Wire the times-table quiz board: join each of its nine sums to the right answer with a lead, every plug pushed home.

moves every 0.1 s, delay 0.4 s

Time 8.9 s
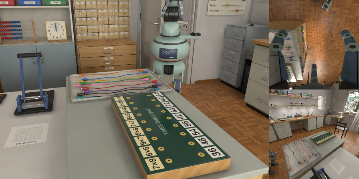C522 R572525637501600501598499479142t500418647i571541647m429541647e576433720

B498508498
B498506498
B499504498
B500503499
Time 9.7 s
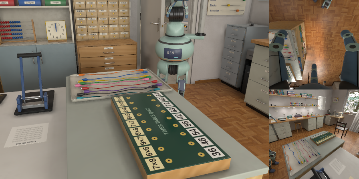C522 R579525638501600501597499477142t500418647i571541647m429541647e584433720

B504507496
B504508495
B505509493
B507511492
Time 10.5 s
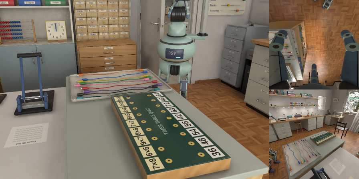C522 R581525635501600501597499475142t500418647i571541647m429541647e588433717

B511519486
B512520486
B513522485
B514523483
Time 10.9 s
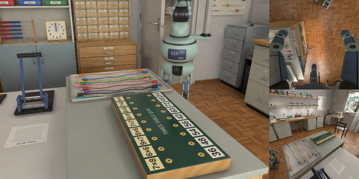C522 R584525630501600501596499472142t500418647i571541647m429541647e593433712

B515525482
B516526482
B516527481
B517528479
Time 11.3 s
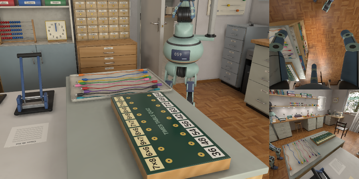C522 R587525623501600500595499468142t500418647i571541647m429541647e600433704

B518530479
B519531478
B520532477
B520533477
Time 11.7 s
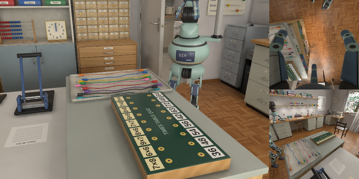C522 R590525614501600500593499463142t500418647i571541647m429541647e608433694

B520534476
B521534475
B522535475
B522536474
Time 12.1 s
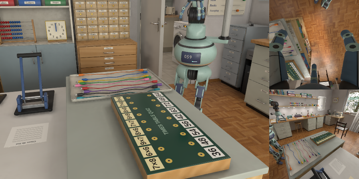C522 R594525603501600500590499457142t500418647i571541647m429541647e617433682

B522537474
B523538473
B524538473
B524538473
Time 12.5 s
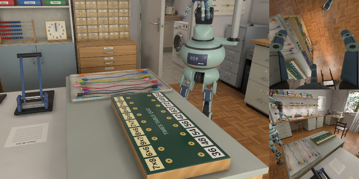C522 R597525590501600500587499450142t500418647i571541647m429541647e626433667

B524539472
B524540471
B524539472
B524540472
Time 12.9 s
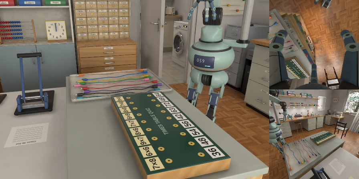C522 R600525575501600500582499443142t500418647i571541647m429541647e635433650

B525540471
B525540471
B524540472
B524540471
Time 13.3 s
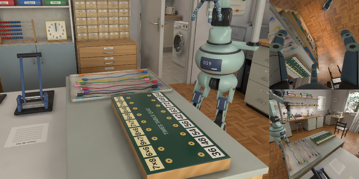C522 R601525560501600500577499436142t500418647i571541647m429541647e643433632

B525540471
B525540471
B524540472
B524539473
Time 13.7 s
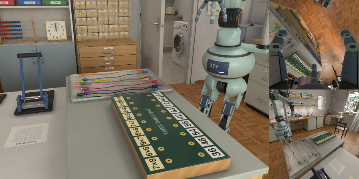C522 R601525545501600500571499430142t500418647i571541647m429541647e649433612

B524539472
B523538473
B523537473
B523536474
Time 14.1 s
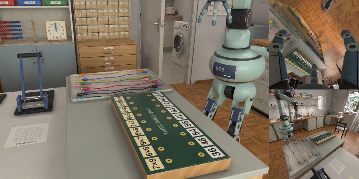C522 R600525529501600500565499424142t500418647i571541647m429541647e653433592

B522536474
B521536474
B521535475
B521534476
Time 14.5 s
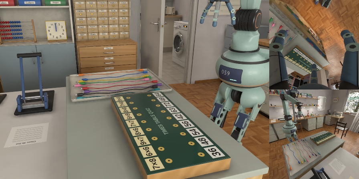C522 R597525515501600500558499419142t500418647i571541647m429541647e656433573

B520533477
B519532477
B519531478
B518529479
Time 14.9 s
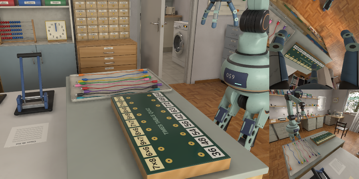C522 R594525502501600500551499414142t500418647i571541647m429541647e656433555

B517528480
B517527480
B516526481
B515525483
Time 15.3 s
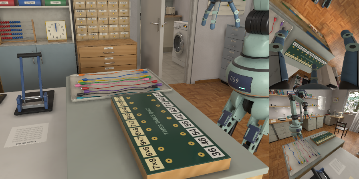C522 R590525490501600500545499411142t500418647i571541647m429541647e656433539

B514524484
B513522484
B512521485
B511519486
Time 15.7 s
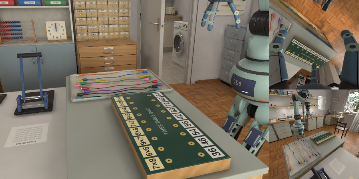C522 R586525480501600500540499408142t500418647i571541647m429541647e655433525

B511518487
B510516489
B508514490
B507513491
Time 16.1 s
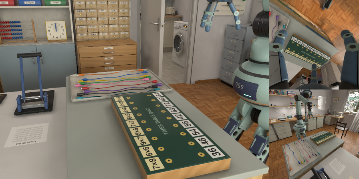C522 R582525472501600499535499406142t500418647i571541647m429541647e653433514

B507511492
B506510493
B505508494
B503506496
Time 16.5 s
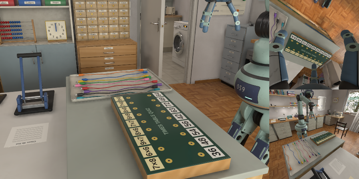C522 R579525467501600500532499405142t500418647i571541647m429541647e652433506

B502504497
B501503498
hold
hold
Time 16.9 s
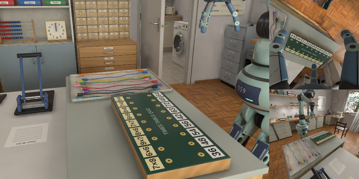C522 R577525463501600499530499405142t500418647i571541647m429541647e651433501

hold
hold
B505505499
B513512497
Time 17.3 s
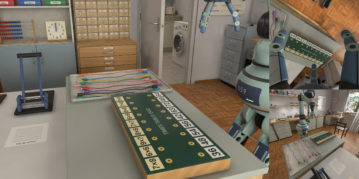C522 R577525463501600499529499404142t500418647i571541647m429541647e650433499

B521520495
B527526494
B531530493
B532530493
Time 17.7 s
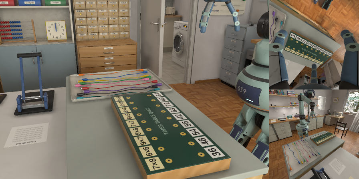C522 R577525463501600499529499404142t500418647i571541647m429541647e650433499

B530528493
B524522494
B516515496
B507507499
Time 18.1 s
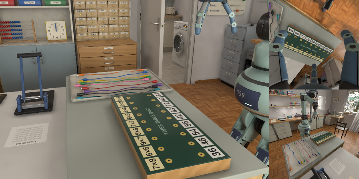C522 R569525452501600499528499404142t500418647i571541647m429541647e643433486

hold
hold
hold
hold
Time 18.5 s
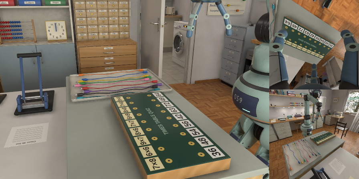C522 R559525438501600500526499403142t500418647i571541647m429541647e635433473

hold
hold
hold
R498503508500502500500t500509500i492495500m508495500
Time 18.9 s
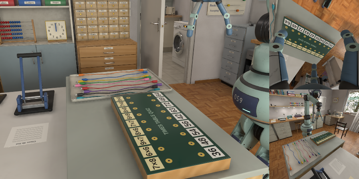C522 R560525439501600499526499403142t500418647i571541647m429541647e635433473

R496507516500505500500t500512500i490494500m510494500
R495511524500507500500t500511500i490495500m510495500
R494513529500508500500t500508499i491495499m509495499
R493514531500509500500t500506500i491495500m509495500
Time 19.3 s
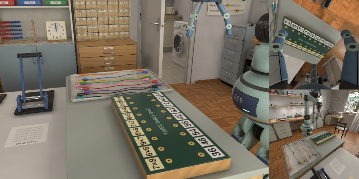C522 R560525439501600499526499403142t500418647i571541647m429541647e635433473

R492514532501510500500t500505500i491494500m509494500
R492514532501510500500t500506500i490494500m510494500
R492513531501509501500t500507500i490494500m510494500
R493514532501509501500t500508500i490495500m510495500
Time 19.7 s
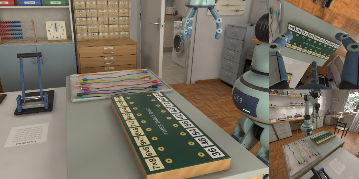C522 R557530450501600499515499401118t500432647i557533647m443533647e634433472

R493514531501509500500t500508500i490494499m510494499
R493514531500509500500t500508500i490494495m510494495
R492513532500510500500t500508500i490494491m510494491
R492514532501510500500t500509500i488493487m512493487
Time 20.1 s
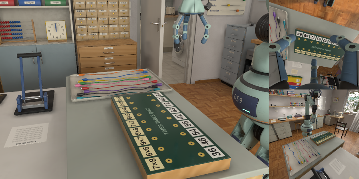C522 R553536464501600499500499400095t500440647i546526647m454526647e631434472

R493514532501509501500t500511496i490494490m510494490
R493514531501509501500t500512492i490495494m510495494
R493514531501509500500t500512489i491495498m509495498
R492514532501509500500t500512489i495497499m505497499
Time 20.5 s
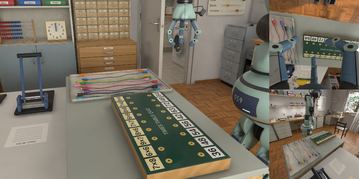C522 R550542478501600498486499401069t500450647i533519641m467519641e626435472

R492514532501510500500t500510493i496497500m504497500
R492513531501510500500t500508497
R493514531500509500500t500506499
R493515531500509501500t500505500
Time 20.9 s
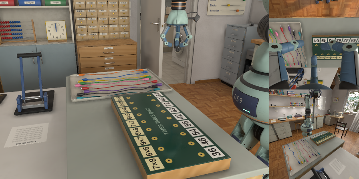C522 R547548490500600499474499403044t500463640i523513633m477513633e618436475

R493517530501509501500t500504500
R493519528501510500500t500503500
R493522526501510500500
R493528526501507500500
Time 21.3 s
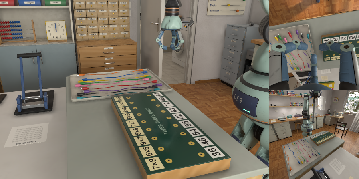C522 R543555505501600499458499409030t500475633i519511633m481511633e609439480

R494534525500504500500
R495541523
R495547521
R495547517
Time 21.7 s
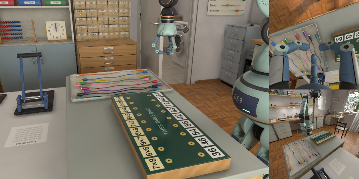C522 R540564518500600499446500416028t500478633i519511633m481511633e601444487

R496543513501500501500
R498533509
R499521506
R500511503
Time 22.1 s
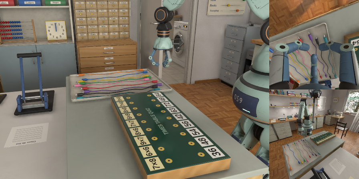C522 R538583527501600499444499417028t500478633i519511633m481511633e589453497

hold
hold
hold
R498506500500502498500
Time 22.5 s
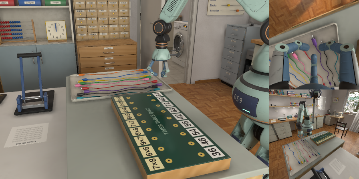C522 R537596531500600499444500417028t500478633i519511633m481511633e581462503

R496514500499504495500
R495518500499505494500
R495518501499504495500
R497517501499503496500
R499515500499501497500
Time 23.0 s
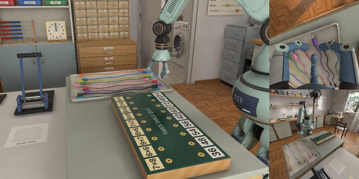C522 R536597531501600500443500418028t500478633i519511633m481511633e579464503

R499511500
R500508500
hold
R500501500
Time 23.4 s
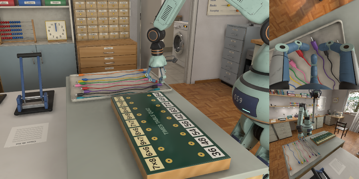C522 R535605531509600498438504421028t500478633i519511633m481511633e573472506

hold
hold
R500502500
R500503501
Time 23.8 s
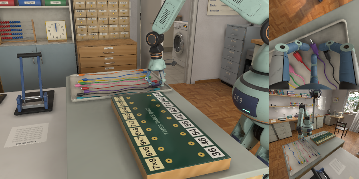C522 R535608531510599497438504421028t500478633i519511633m481511633e572475506

hold
hold
hold
hold
Rt500505500i495498500m504498501
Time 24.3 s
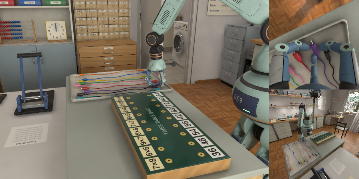C522 R535609531510599497438504421027t500478633i519510633m481511632e571475507

hold
Ri495498500
Rt500504500i495497500m504497500
Rt500504500i500500499m504497500
Rt500499500i500500499m504497500
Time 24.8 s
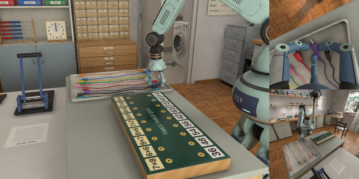C522 R535609532510599497438504421023t500480633i517510633m483510632e571475507

Rm505498500
Rt500502499i495497498m502500499
Rt500504498i494497497m503499497
hold
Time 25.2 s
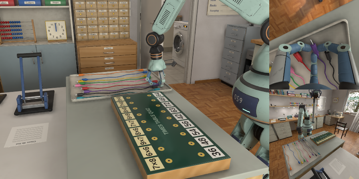C522 R535609532510599497438504421016t500484633i515509634m486507633e571475507

R500499500
R500497500
R500494500
R500492500
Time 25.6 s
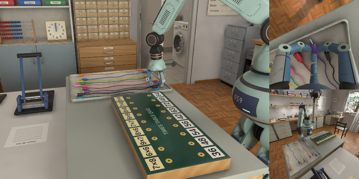C522 R535609532510599497438504421014t500485632i515508633m489506632e571475507

R500488500501500501500
R501483500501500504500
R501480499501500506500
R501479499502500507500m503501499
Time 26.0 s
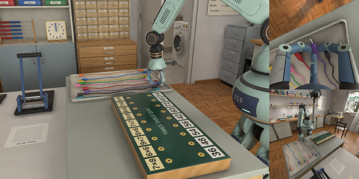C522 R535607532510599497438504421013t500485632i514509633m489505631e572474506

R501483500502500505500
hold
hold
R499500500
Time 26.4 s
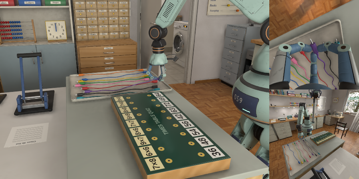C522 R535600531503600499438501421013t500485632i514509633m489505631e576468505

hold
hold
R495495497
R488489495
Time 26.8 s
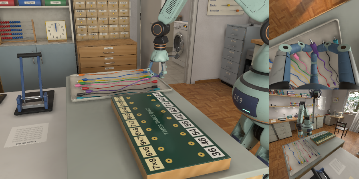C522 R535597532500600500438501421014t500485632i514509633m489506632e579464503

R479480491
R471472486500499500500
R462463482
R455456479500499501500
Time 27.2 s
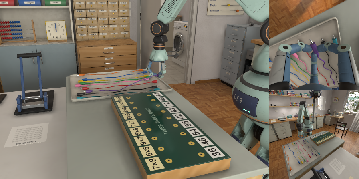C522 R534596531500600500438501421014t500485632i514509633m489506632e579464502

R452454478i494497496m502501499
R452454478500499500500
R451454478499498500500
R451454479
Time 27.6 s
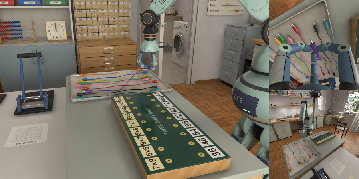C522 R519581524500600501439501421014t500485632i514509633m489506632e579462497

R451453479500499500500
R452455478500499501500
R453456474501498507500
R456458469502498513500
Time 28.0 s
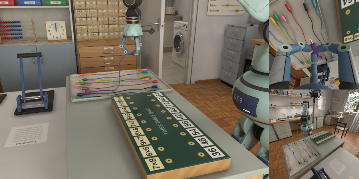C522 R498561514500600500441500419014t500485632i514509632m488506632e576463491

R464463457501499514500
R473472445500499513500
R483482436499498509500
R492489432498498504500
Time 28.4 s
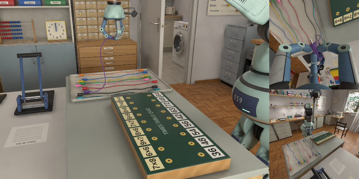C522 R477541503494600502443498418014t500485632i514509632m488506632e567473487

R499494432497498501500
R504496432497498500500
R510498434498499499500
R513499435498499498500
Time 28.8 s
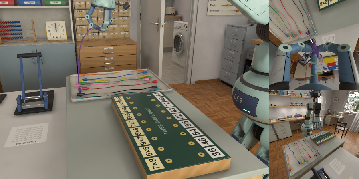C522 R467530478479598501445489417014t500485632i514509632m488506632e567471477

R515499436498498498500
R516499436498498499500
R517499436497498500500
R517499436497498500500
